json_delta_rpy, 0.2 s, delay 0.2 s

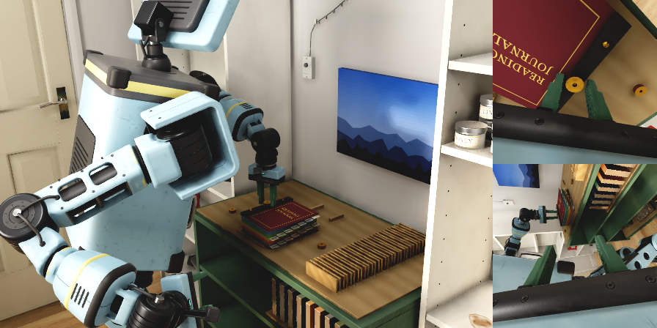R 25 -339 177, 69 65 -32, -3 -42 -91, 60. L 437 180 92, 0 0 -100, -53 85 0, 33. Base. Camera -281 -1275 817, 38 86 -34, 91 -42 -4

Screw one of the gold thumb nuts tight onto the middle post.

{"left": {"position": {"x": -0.3, "y": 0.2, "z": -0.1}, "rotation": {"roll": 0.0, "pitch": 0.0, "yaw": 25.1}}}
